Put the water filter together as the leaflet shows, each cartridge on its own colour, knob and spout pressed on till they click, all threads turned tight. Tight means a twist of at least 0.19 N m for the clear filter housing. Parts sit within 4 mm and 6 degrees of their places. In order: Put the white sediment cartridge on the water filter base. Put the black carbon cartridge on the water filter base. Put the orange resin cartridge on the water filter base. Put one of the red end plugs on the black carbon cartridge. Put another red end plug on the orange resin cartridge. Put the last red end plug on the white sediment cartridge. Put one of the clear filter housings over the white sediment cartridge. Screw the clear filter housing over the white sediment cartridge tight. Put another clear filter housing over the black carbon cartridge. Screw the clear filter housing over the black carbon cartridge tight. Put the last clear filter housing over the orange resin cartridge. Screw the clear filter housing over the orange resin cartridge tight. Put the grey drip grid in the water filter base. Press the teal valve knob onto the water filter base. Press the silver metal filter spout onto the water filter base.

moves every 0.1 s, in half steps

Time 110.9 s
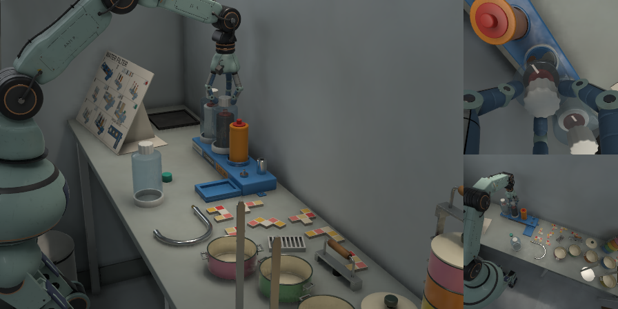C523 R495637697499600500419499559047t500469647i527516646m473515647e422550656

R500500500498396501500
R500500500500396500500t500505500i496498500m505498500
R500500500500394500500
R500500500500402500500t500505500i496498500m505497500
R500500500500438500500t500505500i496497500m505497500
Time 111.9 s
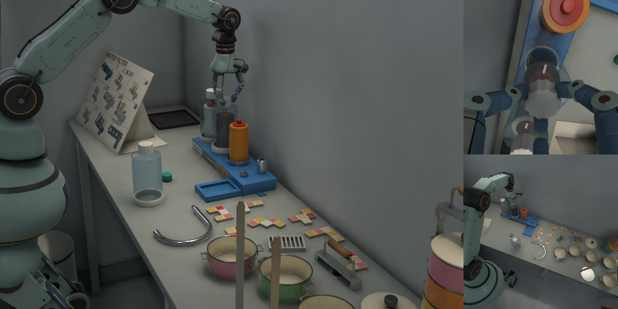C523 R495637697499600500401499489034t500477646i524513646m479512646e422550656

R500500500500602500500i475487487
R500500500500608500500t500519491i473487486m525485485
R500500500500608500500t500520490i472486484m526484484
R500500500502606499500
R498500501502608499500i471487484
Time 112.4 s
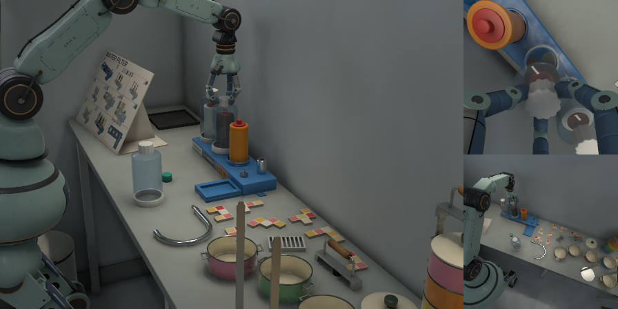C523 R495637696499600500437499578033t500477646i523513646m479512646e422550655

R499498503500606500500
R499498503500608500500
R499500504500606500500
R501500504502608499500
R501498504501606497500i472488485
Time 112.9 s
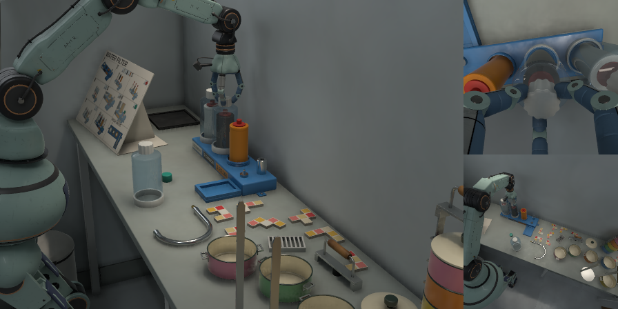C523 R495637696499600500532501595033t500476646i523513646m479511646e422550655

R501498504499606498500
R502500506500608500500
R502500506502606499500
R503498503501606497500
R503498503501606497500i474488486m528488484
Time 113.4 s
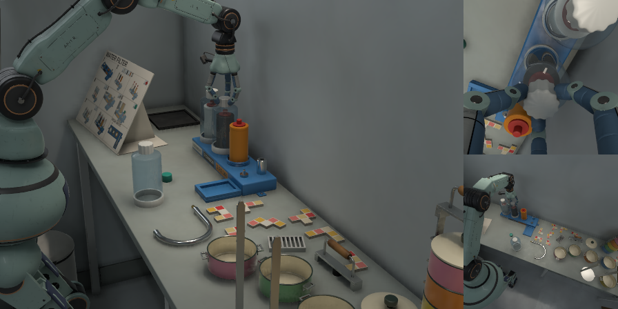C523 R494638696499600499597501523033t500476646i521513646m478509646e422550656

R503498503501608497500
R503498503501606497500
R505500503501606497500
R505498503502606499500
R505498503500600500500i475486486m529489484
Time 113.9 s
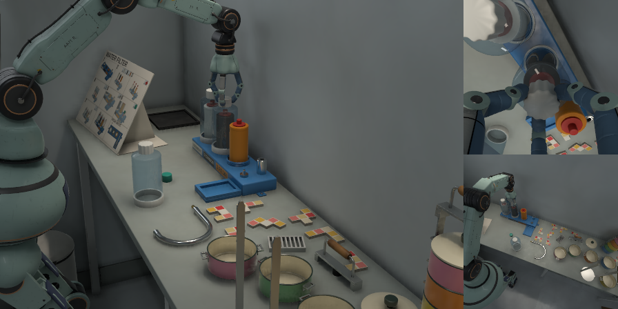C523 R494638697498600500572501431033t500476646i521514646m477510646e422550656

R505498503499564498500
R504498501
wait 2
Rt500511496i487493495m516494494
R504498501500496500500t500501500i499500500m501500500
R504498501500490500500t500498500i502501500m498501500
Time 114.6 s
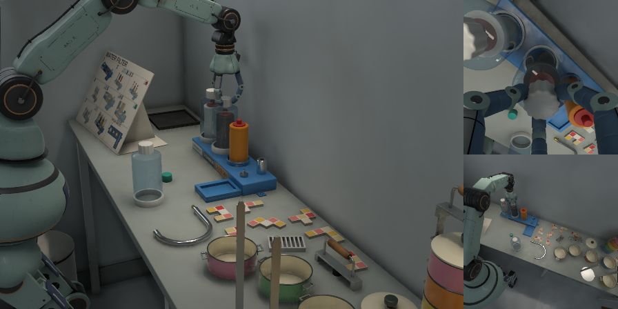C523 R494638697499600499559500419035t500476646i522514646m476511647e422550656

R504500501499480498500t500496500i504502500m497502500
R502500499499446498500t500495499i505502499m497504499
R500500500500412500500t500495500i504501500m498505499
R500500500501398502500
R502500499501394502500m500502500
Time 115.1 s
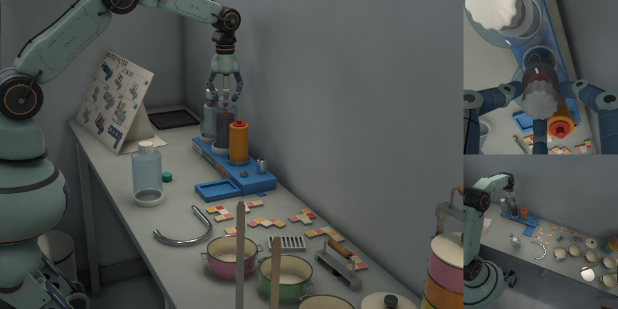C523 R495638697499600499594501465047t500469646i526516646m472515646e422550656

R502500499500394500500
R500500500500396500500
R498500501500396500500
R500500500500396500500
R500500500498396501500
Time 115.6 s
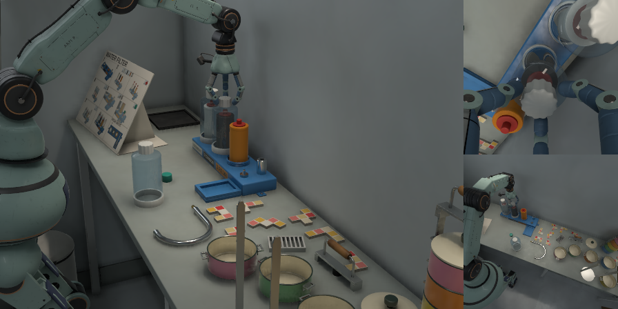C523 R495638697499600500581501559047t500468646i527516646m472516646e422550655

R500500500498396501500
R500500500500394500500
R500500500500396500500
R500500500500396500500
R500500500498394501500
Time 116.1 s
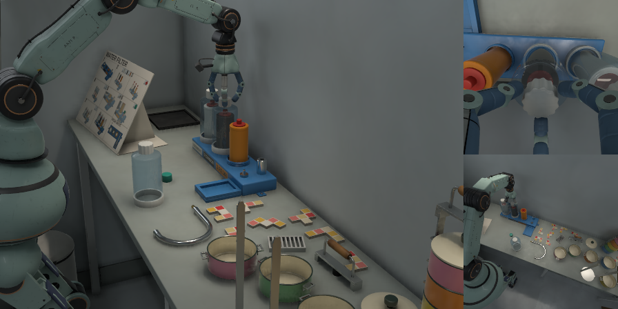C523 R495638697499600500495500600047t500468646i527516646m472516646e422550656

R500500500498394501500
R500500500500396500500
R500500500500396500500
R500500500500396500500
R500500500498394501500
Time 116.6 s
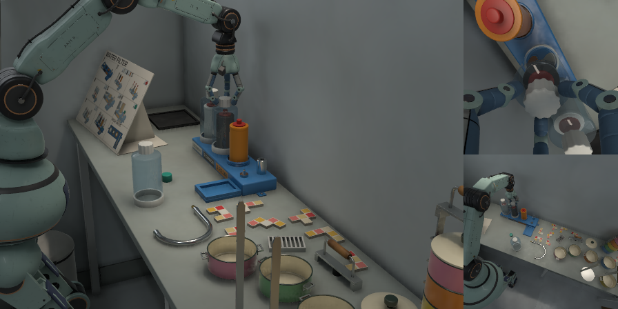C523 R495638697499600500414499550047t500468646i527516646m472516646e422550656

R500500500498396501500t500504500i497498500m504498500
R500500500500396500500
R500500500501404502500t500504500i497498500m504497500
R500498500500440500500t500504500i497498500m504497500
R500500500500478500500t500504500i496497500m504497500
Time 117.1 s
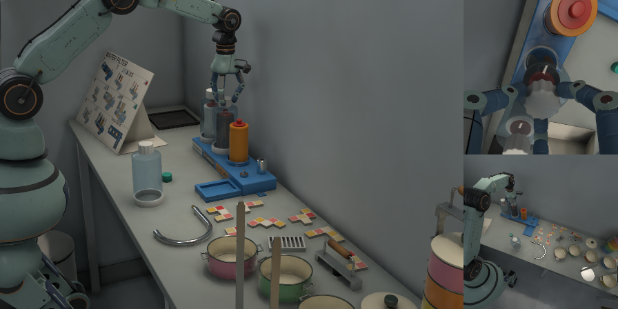C523 R495638697499600500405499469039t500473646i524515646m477513647e422550656

R500500500t500504500i501500500m500501500
R502500499500508500500t500501500i499499500m502500500
R500500500500546500500t500508497i488493495m512494495
R500502500500584500500t500515493i478487489m522487489
R500500500500602500500t500521490i472485484m527483484
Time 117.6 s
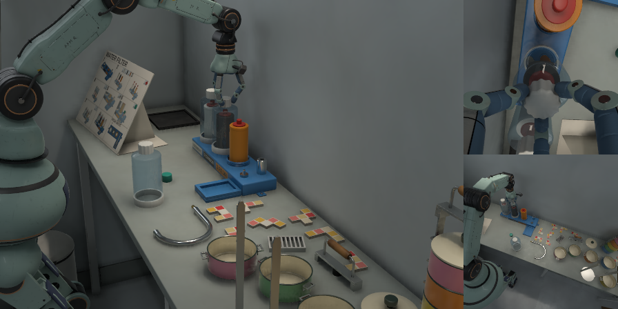C523 R495638697499600500400499500034t500476646i523513646m479513646e423550656

R500500500500606500500t500520490m525483484
R500500500500608500500i472487485
R501500502500606500500m524484485
R501500502499608498500
R501500502499606498500
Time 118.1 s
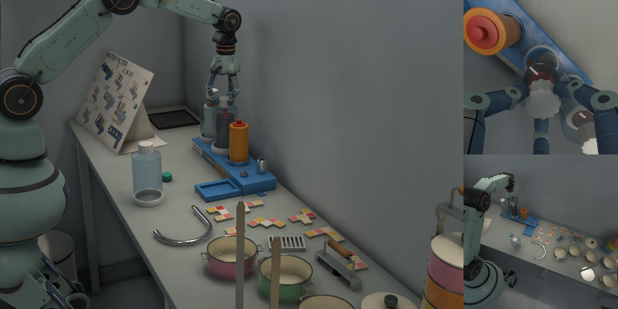C523 R495638696499600499446500584033t500477646i523512646m480513646e423550656

R501500502502606499500
R501500504502606499500
R501500504500606500500i472489485m524483485
R501500504500608500500
R501500504501606497500
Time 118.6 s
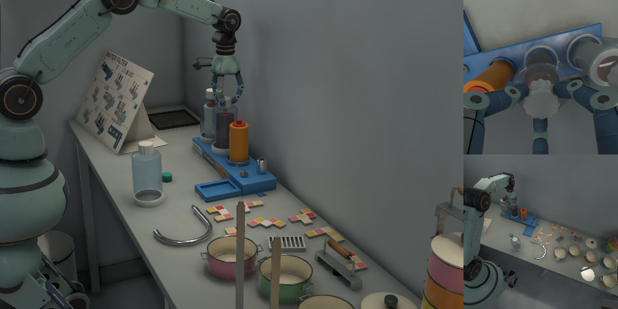C523 R494638696498600499541501591033t500476646i522512646m479511646e423550656

R503500503501608497500
R503500503500608500500
R503500503500606500500
R503500503501606497500
R503500503501606497500i475489486m526486485
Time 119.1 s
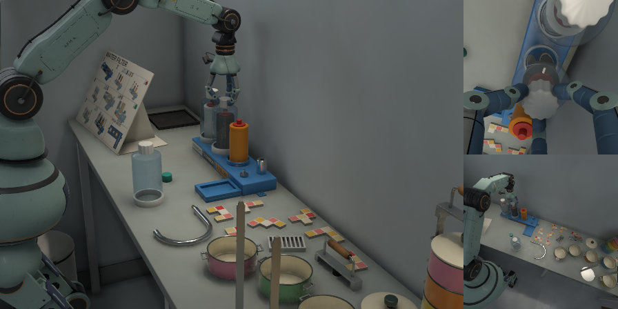C523 R494638696499600499599501514033t500475646i521512646m478510646e422550656

R503500501501608497500
R503500501499606498500
R504500501500606500500
R504500501502600499500
R503500501501564497500
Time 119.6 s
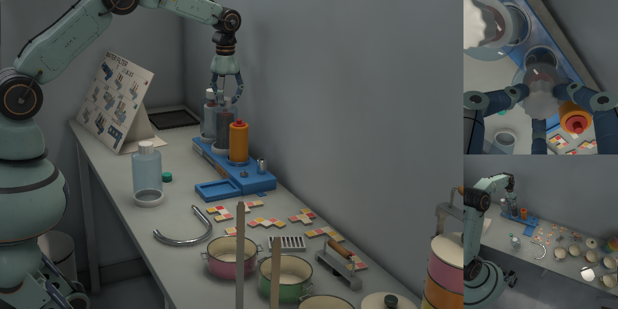C523 R494638697498600500566501425033t500476646i521513646m477511646e423550656

hold
hold
hold
Rt500511496i487493495m515493494
R504498501500496500500t500499500i499500500m501500500
R503498501500490500500t500498500i502501500m498501500
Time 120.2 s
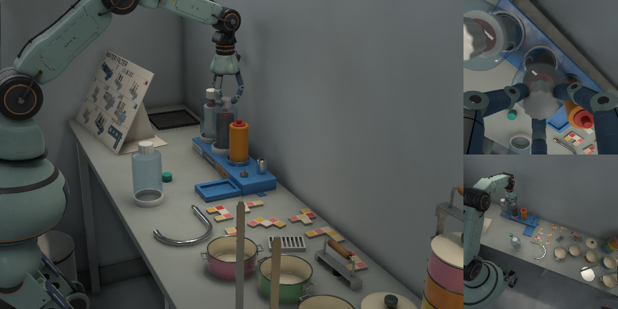C523 R494638697499600499560500420036t500474646i521514646m475511647e423550656

R502500499500480500500t500496500i504502500m497502500
R502500499500446500500t500497500
R502500499500414500500
R500500500500398500500m499502500
R500500500500394500500t500498500i502500500m499502500
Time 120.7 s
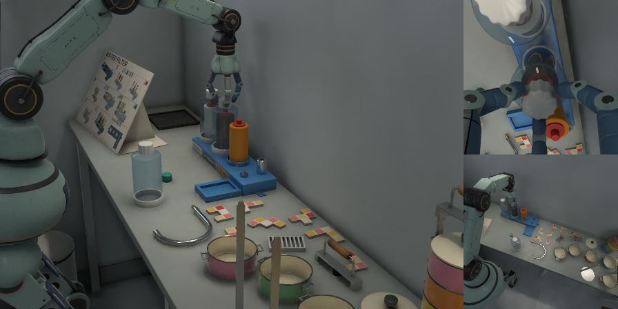C523 R495638697499600500597501474043t500471646i525516646m473514647e423550656

R500500500500394500500
R500500500500394500500i502500500
R500500500500396500500m500501499
R500500500500396500500t500499500m500501499
R500500500498394501500m500501500
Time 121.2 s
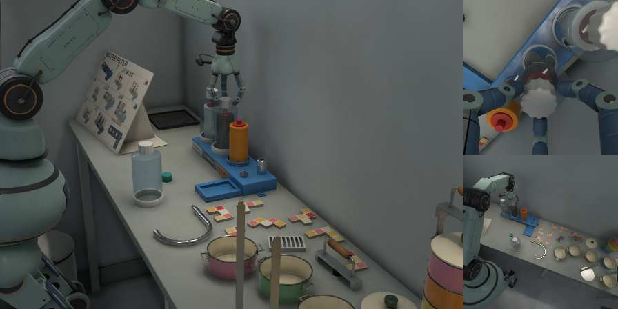C523 R495638697499600500574501567047t500469646i527516646m473515646e422550655

R500500500498396501500
R501500502500396500500
R500500500500394500500
R500500500500394500500
R500500500498396501500
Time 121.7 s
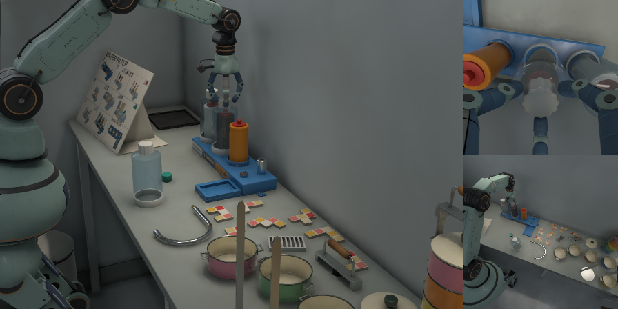C523 R495638697499600500485500599047t500468646i527516646m472516647e422550656

R500500500498394501500
R500500500500396500500
R500500500500394500500
R500500500500394500500
R500500500498396501500
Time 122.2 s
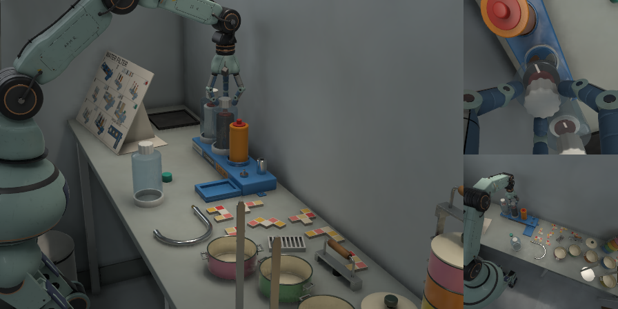C523 R495638697499600500409499542047t500468646i527516646m472516647e422550656

R500500500498396501500t500504500i496498500m504498500
R500500500501396502500
R500500500501402502500t500504500m504498500
R500500500500440500500t500504500i501500500m504498500
Rt500504500m504498500
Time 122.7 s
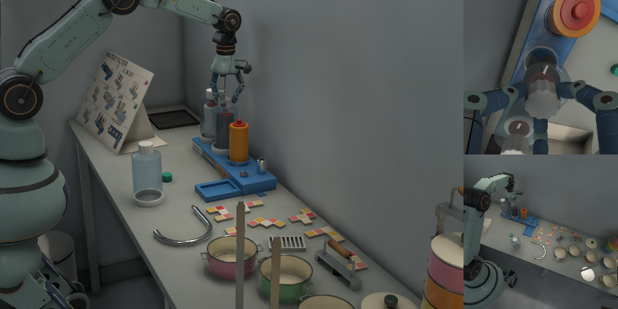C523 R495638697499600500405499467039t500474646i525515647m477513647e423550656

Rt500504500m501500500
R500500500500506500500t500504500
R499500498500542500500t500503499i495497499m506497498
R499500498500580500500t500508496i488493495m514492494
R499500498500598500500t500510495i485492494m515490493
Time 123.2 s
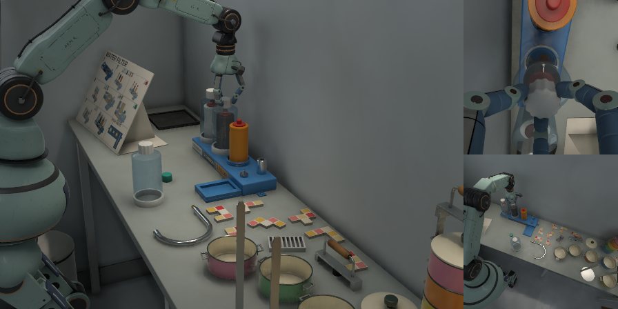C523 R495638697499600500400499506035t500476646i524513646m479512646e423550656

R500500500500598500500t500512495i484491493m516490492
R500500500500602500500t500514494i482490492m518489491
R500500500499602498500t500516493i479489490m520488489
R500500500499598498500t500518491i476488488m522487487
R498498501500600500500t500517493i478490490m520487489
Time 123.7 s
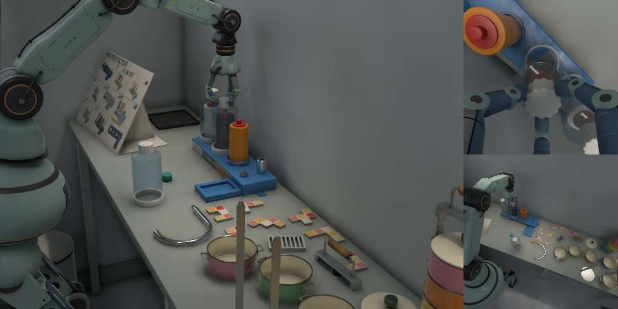C523 R495638697499600499446500584034t500476646i526510646m481513646e423550656

R498498501502602499500t500519492i475491489m520485488
R498498501502602499500t500521490i471492486m521482486
R496498501500600500500i469494486m519481486
R495498504500604500500t500520490i467498486m516477487
R497498505502604499500i467503487m513472486
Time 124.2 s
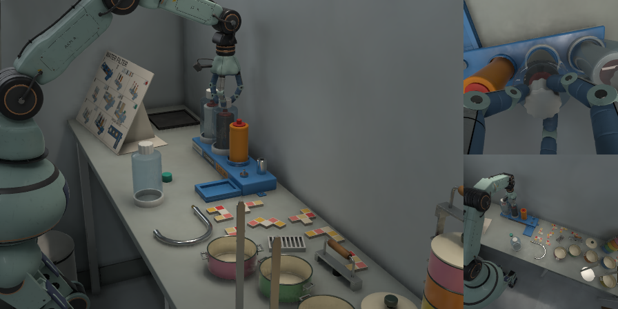C523 R495639696499600499536501593033t500477646i526499644m489522644e423550656

R499498504502598499500t500521490i468509489m511466486
R502496506502562499500t501520490i470515490m508461485
R506496505502526499500t501521489i473520492
Rt501520490
Rt501519490
R506494506t501515494i479512494m508468489
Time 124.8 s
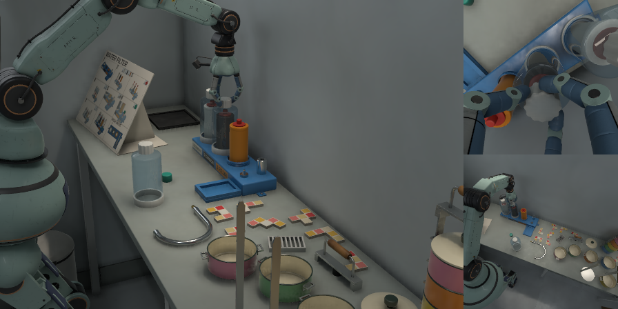C523 R494639696499600499566502575032t500478645i523493642m494526643e422550656

Rt500505498i493503499m502489498
R506492506t500499500i501501500m499501500
R504490505t500498499i502503500m497502500
R504484505t500497499i503505500m495503500
R503468503t500494500i507511502m486498503
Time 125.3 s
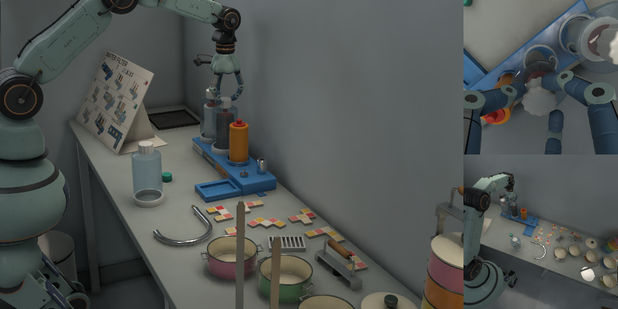C523 R495637697499600500567501574040t500472646i526494642m492527643e422550656

R500452500499500498500t500493500i505517503m485495503
R493452492501492496500t500491500i507515503m485497502
R488464483502484493500t500496500i502512502m488496501
R481474473502476487500t500499501i500508502m492496501
R474480464503470482500i499506501m495496501
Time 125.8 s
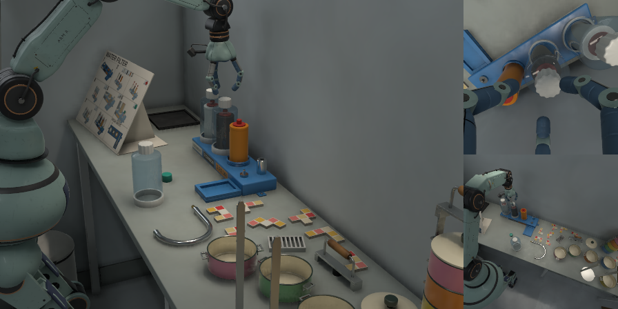C523 R492626692507600502556495583055t500464646i532516647m471520646e416542651

R466484458504468480500i499503500
R463488455504468480500
R459490450502468480500
R455492445500468479500
R452494442498468482500
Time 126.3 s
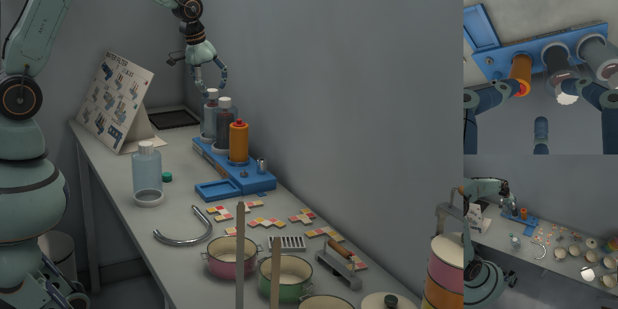C523 R482623679525596510526484595056t500464647i531517646m469518647e397526639

R449494438497468484500
R450498436494468487500
R450500436490466488500
R448504435487464493500
R448506437487466498500
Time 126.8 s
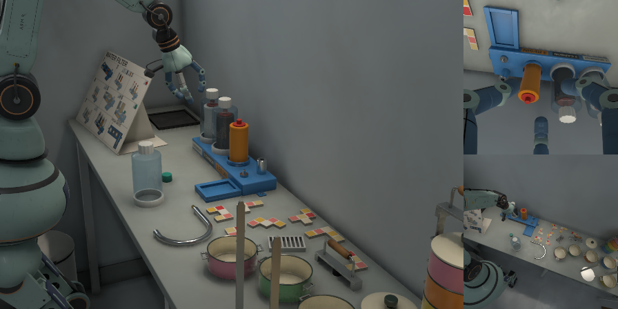C523 R468623661531594513493489599056t500464647i531517646m469518647e379519629

R449508438484466501500
R447512439482466504500
R447514437483466505500
R449516438486466509500
R454518441485466513500
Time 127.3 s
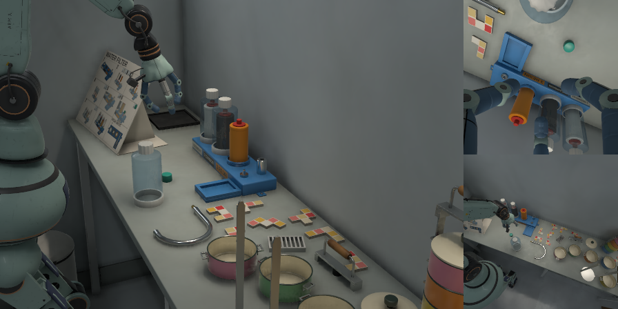C523 R453627644524597509462501592056t500464647i531517646m469518647e368517626

R459518444486468517500
R464516446486468517500
R470516451487468519500
R471518455489468518500
R473520460491468518500
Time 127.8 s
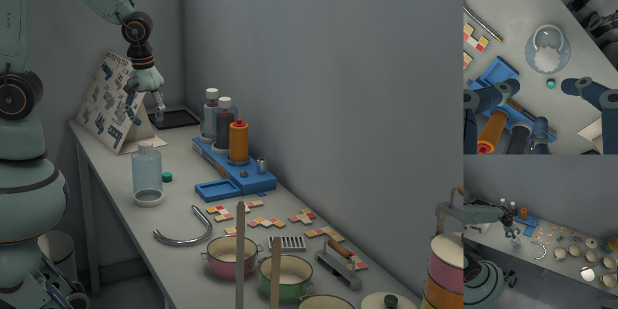C523 R444632631506600504435501576056t500464647i531517646m469518647e369517626

R475522468492472515500
R482526476493478513500
R490518488496488508500
R497506497
hold
